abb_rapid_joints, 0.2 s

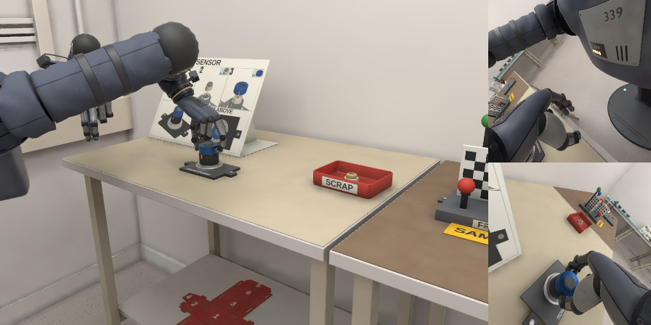R joints 108 12 -108 89 82 -102 133, 556 -76 915, 0 0 -100, 49 -87 0, 46, tips 13 16 124, 24 77 125, 6 76 126, -10 43 56, -22 42 51. L joints 80 38 -59 132 107 -77 -9, 295 32 975, 0 -1 -100, 25 97 -1, 39, tips 15 -20 125, 24 -74 126, 6 -74 125, -10 -40 66, -21 -39 60. Torso joints 577. Base. Camera 30 -1017 1209, 53 79 -30, 82 -57 -3
T_ROB_R: MoveAbsJ [108.4,12.2,-108.0,89.5,81.9,-102.4,133.3], vmax, fine, tool0;
T_ROB_R: g_MoveTo 45.6;
T_ROB_R: Set_thumb [13.0,16.1,124.4];
T_ROB_R: Set_index [24.0,77.0,125.5];
T_ROB_R: Set_middle [5.7,76.4,125.5];
T_ROB_R: Set_ring [-10.2,42.7,56.1];
T_ROB_R: Set_little [-22.1,42.0,50.9];
T_ROB_L: MoveAbsJ [80.2,37.8,-58.9,132.3,107.3,-76.8,-9.1], vmax, fine, tool0;
T_ROB_L: g_MoveTo 38.9;
T_ROB_L: Set_thumb [14.8,-19.7,124.6];
T_ROB_L: Set_index [23.5,-73.6,125.6];
T_ROB_L: Set_middle [6.5,-73.6,125.0];
T_ROB_L: Set_ring [-10.1,-40.4,66.1];
T_ROB_L: Set_little [-21.1,-39.2,59.6];
Set_torso [577.2];
Set_base [0.0,0.0,0.0];

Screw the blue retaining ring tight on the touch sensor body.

T_ROB_R: MoveAbsJ [109.4,13.4,-108.8,92.3,80.3,-99.4,129.4], vmax, fine, tool0;
T_ROB_R: g_MoveTo 51.6;
T_ROB_R: Set_thumb [14.0,12.1,124.4];
T_ROB_R: Set_index [24.0,80.0,125.5];
T_ROB_R: Set_middle [5.7,79.4,125.5];
T_ROB_R: Set_ring [-10.6,42.2,55.9];
T_ROB_R: Set_little [-21.7,42.0,50.8];
T_ROB_L: MoveAbsJ [80.1,37.8,-58.9,132.4,107.3,-76.7,-9.1], vmax, fine, tool0;
T_ROB_L: g_MoveTo 38.8;
T_ROB_L: Set_thumb [14.7,-19.8,124.6];
T_ROB_L: Set_middle [6.4,-74.4,125.6];
T_ROB_L: Set_ring [-10.2,-40.6,65.8];
T_ROB_L: Set_little [-21.6,-39.2,59.7];
